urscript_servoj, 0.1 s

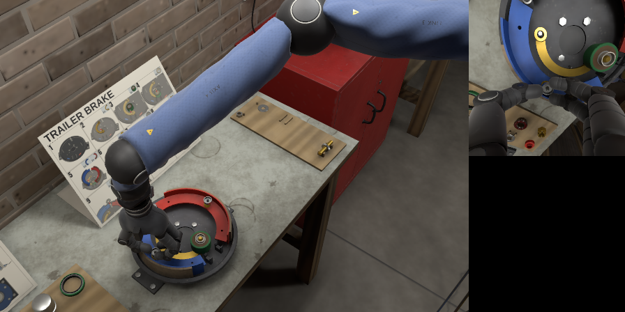R joints 90 -3 -120 55 -67 20 -38, 905 101 85, -7 0 -100, -99 -16 6, 8, tips 0 -18 158, 15 12 162, -15 15 161. Torso joints 895. Base. Camera 519 645 1140, 21 -63 -74, -95 -30 -1
servoj([1.5763, -0.0438, -2.0909, 0.9603, -1.1669, 0.3447, -0.6708])
rq_move(241)
set_thumb([0.000, -0.018, 0.158])
set_index([0.015, 0.012, 0.162])
set_middle([-0.015, 0.015, 0.161])
set_torso([0.895])
set_base([0.000, 0.000, 0.0000])

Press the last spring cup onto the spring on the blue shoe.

servoj([1.5769, -0.0453, -2.0911, 0.9594, -1.1693, 0.3472, -0.6715])
rq_move(235)
set_thumb([0.000, -0.020, 0.158])
set_index([0.015, 0.015, 0.162])
set_middle([-0.015, 0.018, 0.161])
set_base([0.000, 0.000, 0.0001])
